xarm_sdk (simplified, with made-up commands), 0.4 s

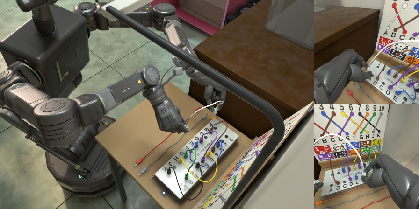R 614 -68 168, 44 28 -85, 54 -84 0, 1, tips 16 36 124, 16 58 126, 7 45 62, -10 43 56, -22 42 51. L 689 67 154, 27 -44 -86, -84 -54 1, 1, tips 16 -36 124, 16 -59 126, 7 -45 62, -10 -43 56, -22 -42 50. Base. Camera 714 -543 900, -24 57 -79, 92 39 0
right.set_servo_cartesian([614.2, -67.6, 167.9, 179.8, -31.7, 33.0])
right.set_gripper_position(7)
right.move_thumb(15.6, 35.6, 124.1)
right.move_index(16.3, 57.9, 125.6)
right.move_middle(6.6, 44.8, 62.4)
right.move_ring(-10.1, 43.1, 55.7)
right.move_little(-21.8, 41.5, 50.9)
left.set_servo_cartesian([688.8, 67.3, 154.4, 179.4, -31.2, -57.2])
left.set_gripper_position(6)
left.move_thumb(16.4, -36.4, 124.4)
left.move_index(15.8, -58.6, 126.1)
left.move_middle(6.6, -45.4, 62.4)
left.move_ring(-10.3, -42.6, 55.7)
left.move_little(-21.9, -41.7, 50.4)
base.move(0.0, 0.0, 0.0)

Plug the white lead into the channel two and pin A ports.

right.set_servo_cartesian([613.8, -67.6, 167.3, 179.7, -31.6, 33.2])
right.set_gripper_position(3)
right.move_thumb(17.0, 45.5, 121.1)
right.move_index(17.6, 48.7, 122.6)
right.move_middle(6.6, 44.8, 62.2)
right.move_ring(-10.4, 42.6, 55.9)
right.move_little(-21.3, 41.3, 51.6)
left.set_servo_cartesian([709.0, 59.7, 96.5, 179.7, -31.4, -57.4])
left.set_gripper_position(0)
left.move_thumb(18.1, -53.0, 118.0)
left.move_index(18.4, -41.9, 120.1)
left.move_middle(6.6, -44.6, 63.2)
left.move_ring(-10.1, -42.1, 55.9)
left.move_little(-21.4, -41.3, 50.7)
